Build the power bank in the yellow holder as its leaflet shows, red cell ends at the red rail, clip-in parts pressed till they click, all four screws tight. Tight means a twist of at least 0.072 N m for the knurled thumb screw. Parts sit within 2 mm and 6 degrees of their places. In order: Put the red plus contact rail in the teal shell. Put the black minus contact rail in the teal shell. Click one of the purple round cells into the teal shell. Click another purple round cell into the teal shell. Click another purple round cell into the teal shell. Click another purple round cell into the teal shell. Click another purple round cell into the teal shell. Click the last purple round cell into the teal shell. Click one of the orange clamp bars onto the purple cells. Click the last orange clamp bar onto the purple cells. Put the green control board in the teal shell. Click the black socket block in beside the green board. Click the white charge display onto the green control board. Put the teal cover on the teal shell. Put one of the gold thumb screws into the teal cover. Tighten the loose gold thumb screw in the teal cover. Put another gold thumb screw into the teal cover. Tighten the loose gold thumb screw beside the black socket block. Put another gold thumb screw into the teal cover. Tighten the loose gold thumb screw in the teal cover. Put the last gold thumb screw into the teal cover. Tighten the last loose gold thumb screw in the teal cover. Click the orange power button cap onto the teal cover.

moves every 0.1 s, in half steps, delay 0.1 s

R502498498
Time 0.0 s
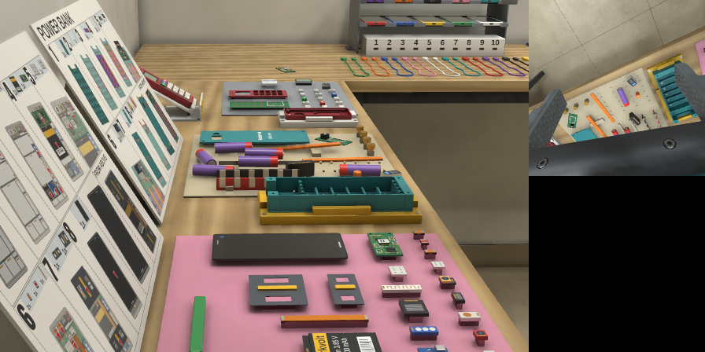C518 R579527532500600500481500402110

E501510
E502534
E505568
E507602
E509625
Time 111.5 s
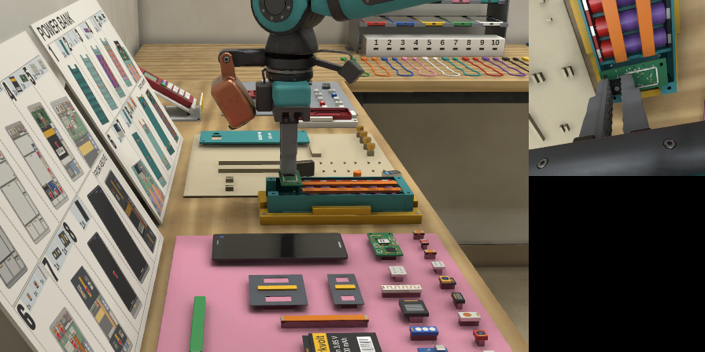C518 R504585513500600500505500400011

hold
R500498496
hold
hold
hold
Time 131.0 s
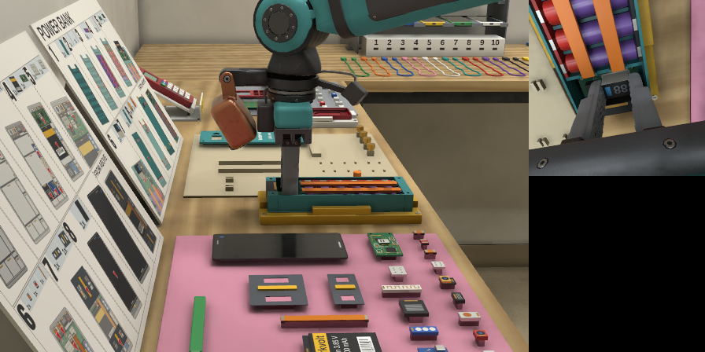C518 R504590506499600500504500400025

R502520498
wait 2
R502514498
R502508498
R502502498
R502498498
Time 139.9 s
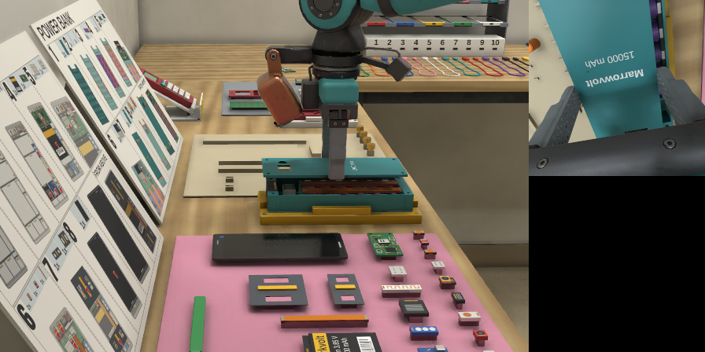C518 R520585511500600500504500400077

hold
hold
R502498498
R502498498
hold
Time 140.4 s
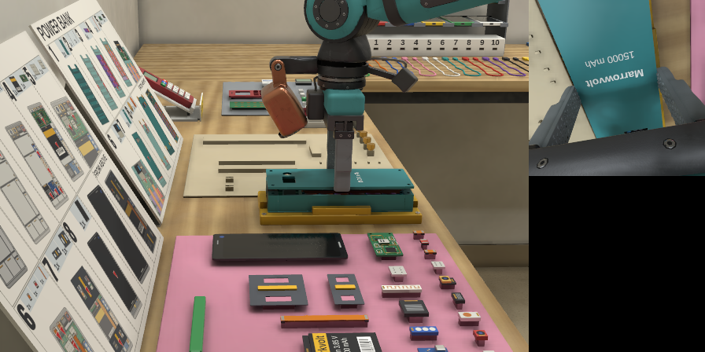C518 R521586509500600500504500400077

hold
R500498500
R500500500
R500504500
R502508500
R502510500
R502508498
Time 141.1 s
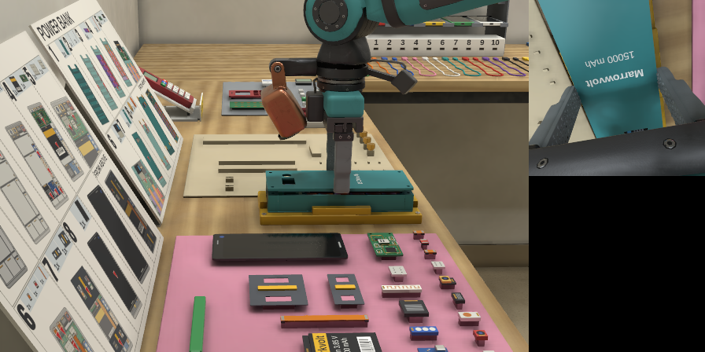C518 R521587509500600500504500400077

hold
hold
hold
hold
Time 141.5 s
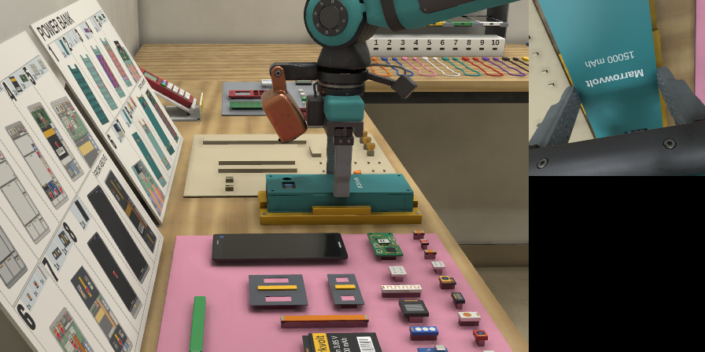C518 R521588509500600500504500400077

R502498498500500500510
R502498498500500500509
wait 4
R502486500
R502470504500498500500
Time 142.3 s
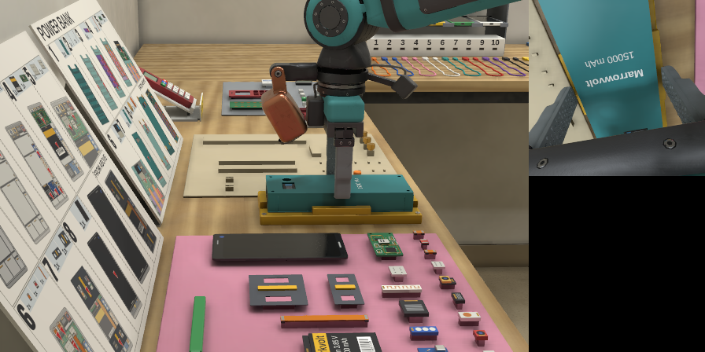C518 R521588509500600500504500400086

R507448518500490500500
R514432539500482500460
R524438571500466500460
R532458601500454500460
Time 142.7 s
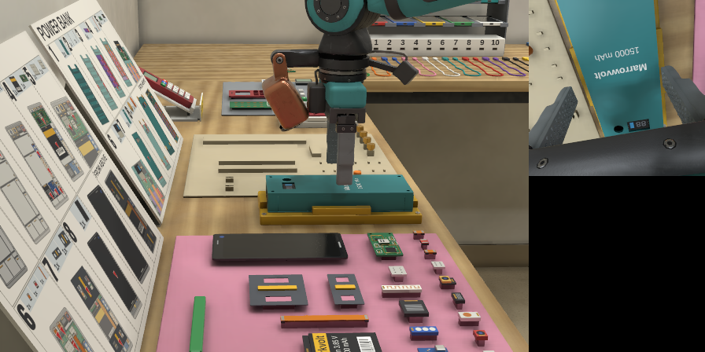C518 R522581512500600500510500400069

R538480623500444500466
R540498635500438500500
R544504640500436500500
R546510641500436500500
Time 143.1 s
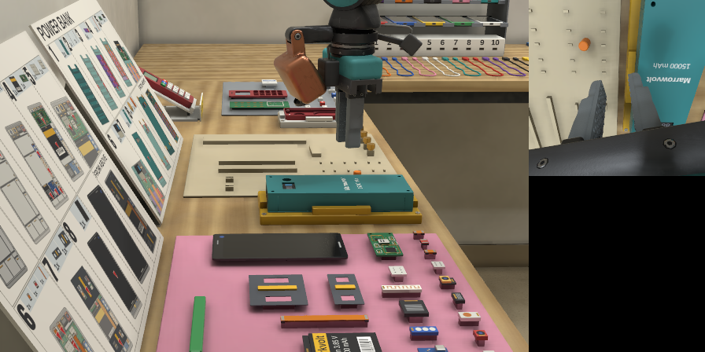C518 R528578533500600500542500409024

R546510641502436501500
R545510640502436501500
R544514638502436501500
R542520632501438498500
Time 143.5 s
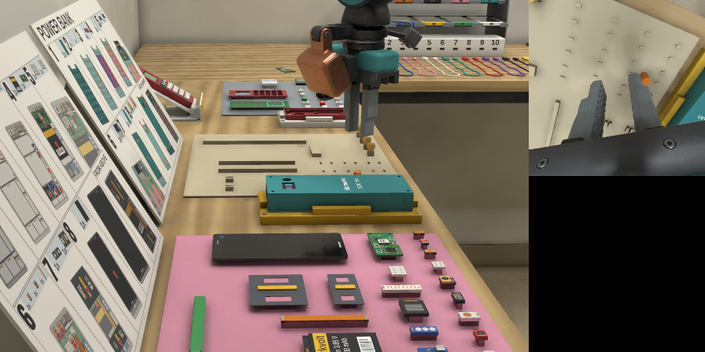C518 R535580555499600500569500428024

R538528617501446499500
R532532597502454499500
R525530569502466499500
R517522547503478501500
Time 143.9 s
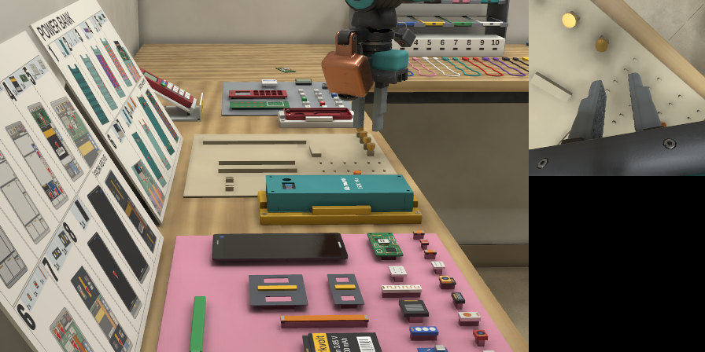C518 R540584571500600499585500447024

R511512526501488502500
hold
R502500504500498500500
hold
